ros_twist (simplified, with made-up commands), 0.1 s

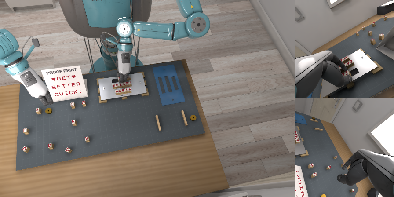R 483 -271 184, 0 0 -100, 91 42 0, 10, tips 15 29 124, 15 65 125, 7 43 74. L 366 -7 50, 2 -24 -97, -100 -6 -1, 9, tips 16 -30 124, 16 -64 125, 6 -44 69. Base. Camera 868 -30 876, -41 14 -90, 22 97 5

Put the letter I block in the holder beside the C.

right_twist: {linear: {x: 0.004, y: -0.005, z: 0.002}, angular: {x: 0.00, y: 0.00, z: -0.04}}
right_gripper: {position: 0.011}
right_thumb: {thumb_x: 0.000, thumb_y: 0.000, thumb_z: 0.000}
right_index: {index_x: 0.000, index_y: 0.000, index_z: 0.000}
right_middle: {middle_x: 0.000, middle_y: 0.000, middle_z: 0.000}
left_twist: {linear: {x: -0.001, y: 0.000, z: 0.017}, angular: {x: 0.00, y: 0.00, z: 0.00}}
left_gripper: {position: 0.010}
left_thumb: {thumb_x: 0.000, thumb_y: 0.000, thumb_z: 0.000}
left_index: {index_x: 0.000, index_y: 0.000, index_z: 0.000}
left_middle: {middle_x: 0.000, middle_y: 0.000, middle_z: 0.000}
cmd_vel: {linear: {x: 0.000, y: 0.000}, angular: {z: 0.00}}
